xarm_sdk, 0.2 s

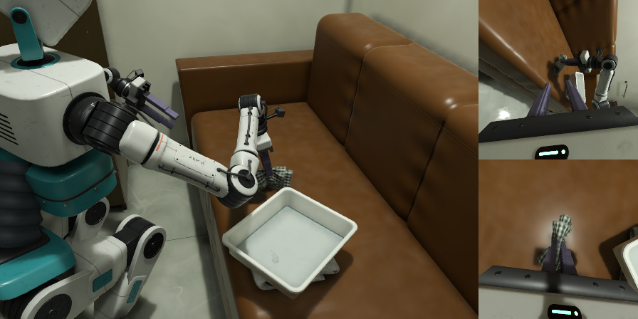R 527 -369 478, 19 -19 -96, -71 -71 0, 10. L 443 -39 605, 18 -87 -46, -2 -47 88, 40. Camera -375 -811 1236, 69 43 -58, 53 -85 1
right.set_servo_cartesian([527.0, -368.7, 477.8, 179.9, -15.4, -44.9])
right.set_gripper_position(63)
left.set_servo_cartesian([442.8, -38.6, 604.6, 117.7, -5.9, 8.5])
left.set_gripper_position(263)

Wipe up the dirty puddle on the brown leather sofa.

right.set_servo_cartesian([506.8, -330.5, 467.9, 179.8, -14.0, -44.8])
right.set_gripper_position(33)
left.set_servo_cartesian([442.8, -38.5, 604.5, 117.7, -5.9, 8.5])
